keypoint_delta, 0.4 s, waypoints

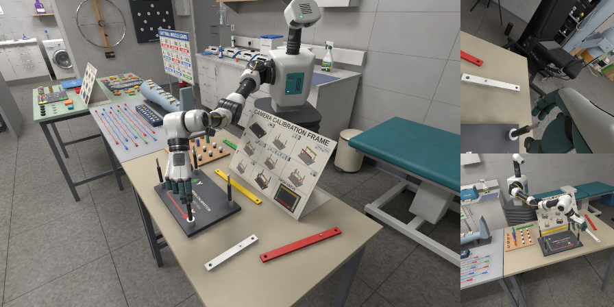R -153 511 611, -1 100 -1, 10 -1 -99, 36, tips 15 21 124, 23 72 125, 6 73 125, -10 40 66, -22 39 60. Base. Camera 1466, -2 52 86, 100 4 0

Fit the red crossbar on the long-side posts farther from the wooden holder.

R500496500499500504500500495t500497500i500504501m500497498r500500500l500500500 B500500500
